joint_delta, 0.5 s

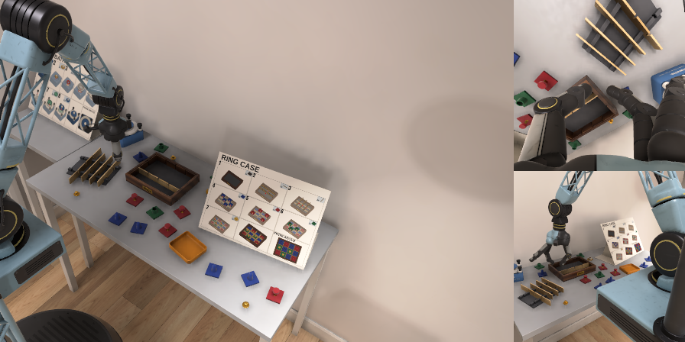R joints 3 27 19 121 -12 28 -27, 608 146 936, 7 8 -99, 62 78 10, 25, tips 0 -26 176, 30 121 161, 0 23 178, -30 121 161. Torso joints 507. Camera -209 -905 1987, 67 35 -65, 54 -83 11

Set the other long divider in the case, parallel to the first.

R488528593499425523315501t500500500i500505496m500500500r500505496
